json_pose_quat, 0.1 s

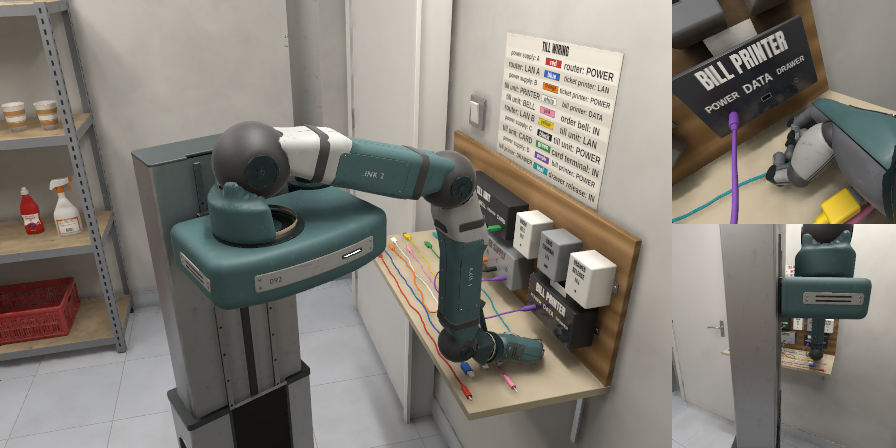R 157 585 893, -42 79 -45, 90 43 -8, 0, tips 17 25 107, 20 42 64, 5 38 105. Base. Camera 762 -334 1664, -75 51 -41, 57 82 -3
{"arm": {"position": [0.157, 0.585, 0.893], "rotation": [0.462, -0.470, -0.710, -0.249], "gripper": 0.000, "thumb": [0.017, 0.025, 0.107], "index": [0.020, 0.042, 0.064], "middle": [0.005, 0.038, 0.105]}, "base": [0.000, 0.000, 0.000]}

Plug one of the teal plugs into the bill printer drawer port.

{"arm": {"position": [0.149, 0.573, 0.893], "rotation": [0.463, -0.467, -0.711, -0.248], "index": [0.021, 0.042, 0.064]}}
